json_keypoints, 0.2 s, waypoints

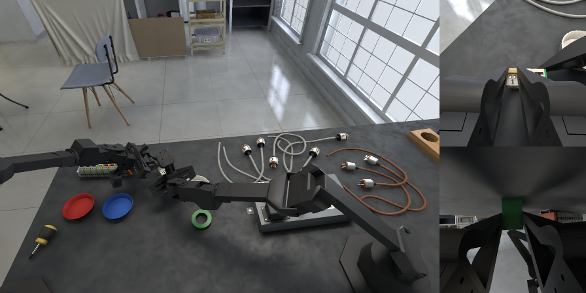R 447 115 830, 76 38 -53, -46 89 -1, 24. L 486 137 851, 34 -64 -69, -89 -45 -1, 11. Camera -79 -11 1472, 71 -9 -70, -13 -99 0
{"right": {"points": [356.2, 68.7, 893.6, 457.2, 95.2, 830.5, 437.0, 134.4, 830.0]}, "left": {"points": [446.0, 214.4, 934.0, 472.5, 130.3, 851.1, 500.0, 144.2, 851.5]}}

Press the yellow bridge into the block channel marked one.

{"right": {"points": [355.6, 68.8, 892.8, 461.7, 85.0, 829.4, 430.5, 145.2, 828.8]}, "left": {"points": [445.6, 214.5, 933.9, 463.5, 126.4, 850.5, 507.7, 149.2, 850.8]}}
